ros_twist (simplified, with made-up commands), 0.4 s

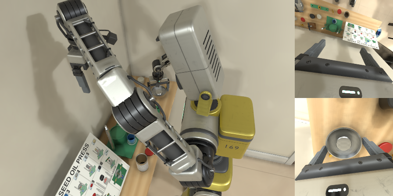R 317 -459 28, 0 0 -100, 91 40 0, 110. L 399 59 603, 0 0 -100, 0 100 0, 110. Base. Camera 79 511 1049, 21 -64 -74, -97 -24 -7

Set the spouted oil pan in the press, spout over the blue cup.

right_twist: {linear: {x: 0.000, y: 0.001, z: -0.005}, angular: {x: 0.00, y: 0.00, z: 0.00}}
right_gripper: {position: 0.110}
left_twist: {linear: {x: 0.000, y: 0.000, z: 0.000}, angular: {x: 0.00, y: 0.00, z: 0.00}}
left_gripper: {position: 0.110}
cmd_vel: {linear: {x: 0.000, y: 0.000}, angular: {z: 0.000}}
